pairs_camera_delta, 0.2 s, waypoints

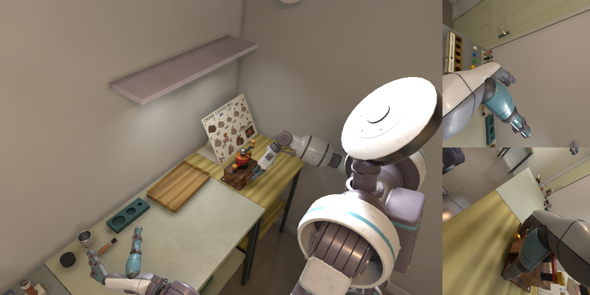R 206 143 1669, -34 55 76, -60 49 -63, 73, tips 21 -5 153, 22 121 155, 9 54 93. L -298 273 835, -40 -67 63, 88 -46 6, 119, tips 21 14 152, 30 -130 154, 6 -130 154. Base. Camera 2001, 4 -78 -63

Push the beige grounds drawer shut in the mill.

R: position x=-5 y=-2 z=+2 thumb thumb_x=+0 thumb_y=+0 thumb_z=+0 index index_x=-1 index_y=+0 index_z=+0 middle middle_x=+0 middle_y=+1 middle_z=-1 | L: position x=+0 y=+0 z=+0 | base forward=+0 left=+0 turn_left=+0.0
